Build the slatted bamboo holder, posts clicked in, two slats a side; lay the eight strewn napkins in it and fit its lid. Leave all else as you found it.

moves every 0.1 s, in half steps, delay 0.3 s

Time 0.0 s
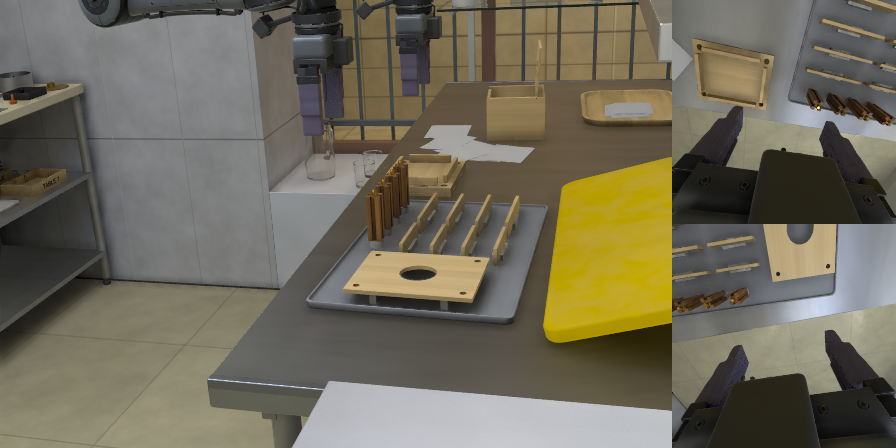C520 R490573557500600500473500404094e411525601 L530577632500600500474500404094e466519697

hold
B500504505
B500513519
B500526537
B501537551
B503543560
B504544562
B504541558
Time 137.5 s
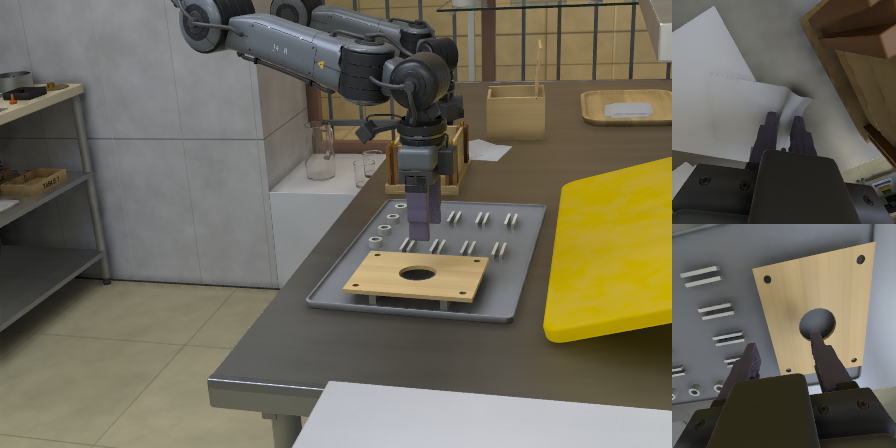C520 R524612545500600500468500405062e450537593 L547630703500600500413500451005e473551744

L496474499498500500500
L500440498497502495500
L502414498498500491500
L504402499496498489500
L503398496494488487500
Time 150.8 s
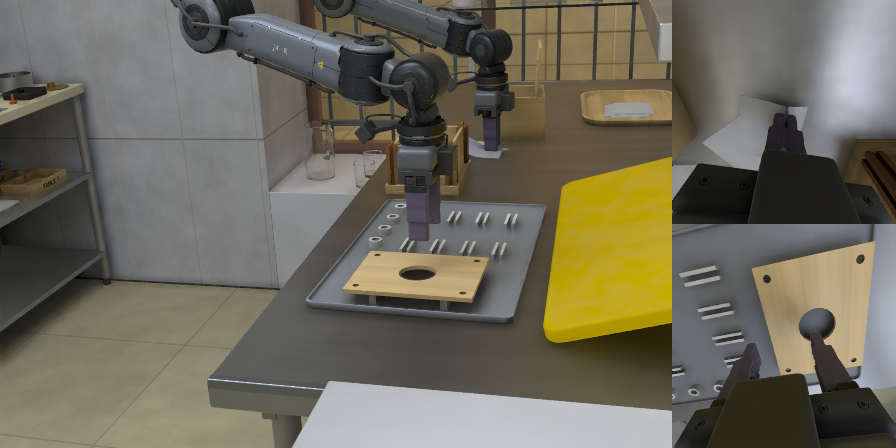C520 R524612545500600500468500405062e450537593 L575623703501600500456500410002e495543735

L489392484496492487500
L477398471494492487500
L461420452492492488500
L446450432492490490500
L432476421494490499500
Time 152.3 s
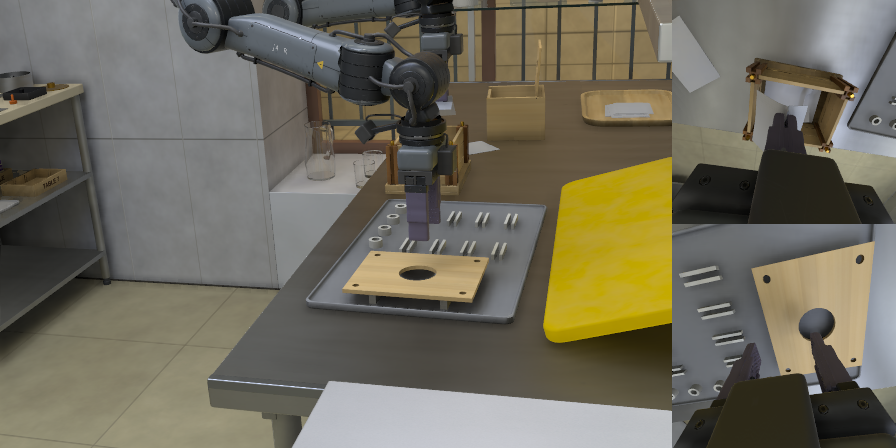C520 R524612545500600500468500405062e450537593 L544592668500600500474500403002e472549719

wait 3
L500506500
L500532500
L500560500
L500578500
L498584498500500500500
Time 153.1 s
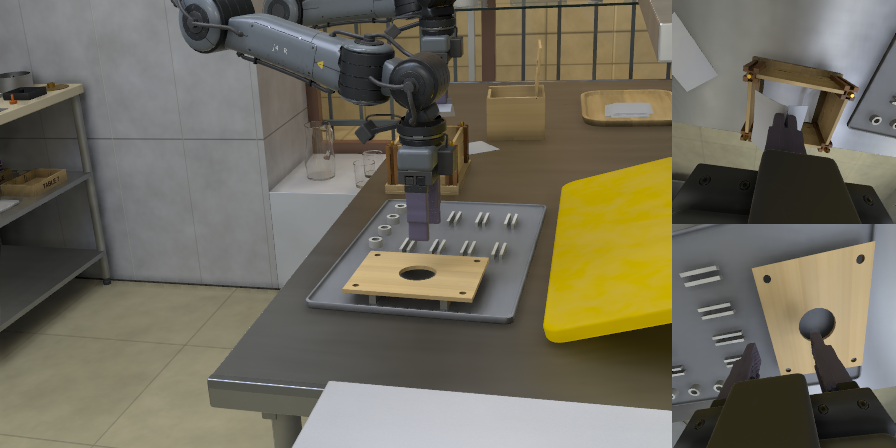C520 R524612545500600500468500405062e450537593 L544593668500600500474500403002e472549720

L496576487
L494564476
L493556474
L494552480
L496542489
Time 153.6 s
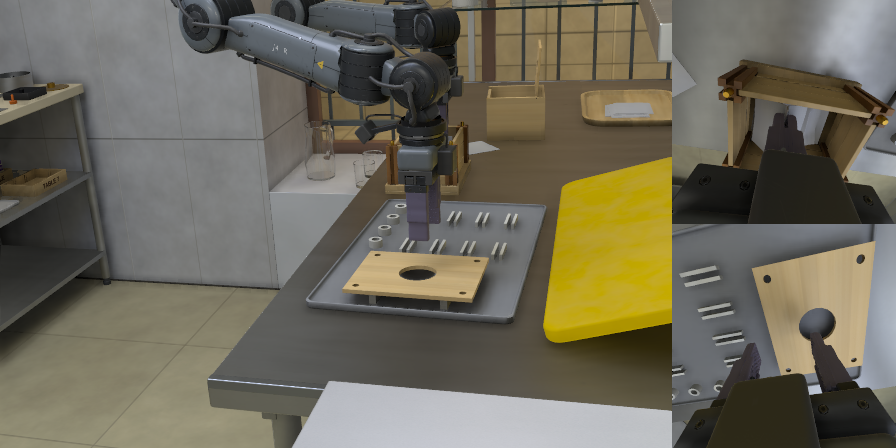C520 R524612545500600500468500405062e450537593 L543614666500600500474500404002e477549725

L499530496
L500516498e514496501
L500508500500500500540e510498502
L496508497500500500540
L493506493500500500540
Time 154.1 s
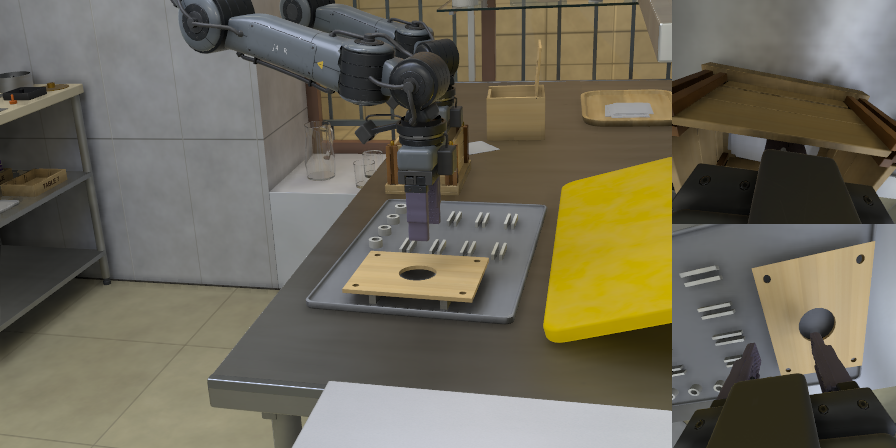C520 R524612545500600500468500405062e450536593 L542625663500600500474500403002e481548724

L492508488500500500540
L492508488500500502538
L493508493
hold
hold
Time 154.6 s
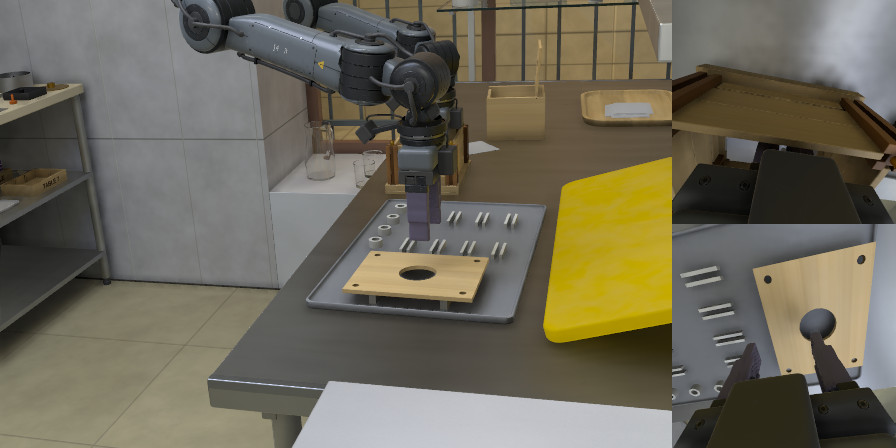C520 R524612545500600500468500405062e450537593 L542625661501600500474500403028e482547723

L496502501
L496476501
L498442502500500500497
L502412502500502500500
L504404511500506500500
